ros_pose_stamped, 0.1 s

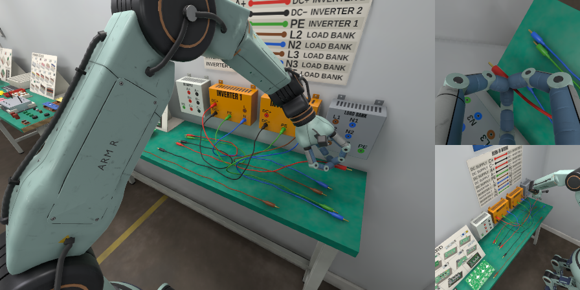R 510 -290 132, 2 -63 -77, 1 77 -63, 1, tips 0 -6 130, 9 4 133, -9 4 133. Camera -2 -275 519, 66 47 -58, 55 -84 -6
pose: {position: {x: 0.5104, y: -0.2902, z: 0.1325}, orientation: {x: 0.003, y: 0.941, z: -0.337, w: 0.013}}
gripper: {position: 0.0008}
thumb: {thumb_x: 0.0000, thumb_y: -0.0058, thumb_z: 0.1305}
index: {index_x: 0.0088, index_y: 0.0040, index_z: 0.1332}
middle: {middle_x: -0.0088, middle_y: 0.0041, middle_z: 0.1332}

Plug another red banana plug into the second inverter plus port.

pose: {position: {x: 0.5160, y: -0.2559, z: 0.1536}, orientation: {x: -0.105, y: 0.933, z: -0.342, w: 0.034}}
gripper: {position: 0.0000}
thumb: {thumb_x: 0.0000, thumb_y: 0.0022, thumb_z: 0.1245}
index: {index_x: -0.0072, index_y: -0.0040, index_z: 0.1192}
middle: {middle_x: 0.0082, middle_y: -0.0049, middle_z: 0.1192}
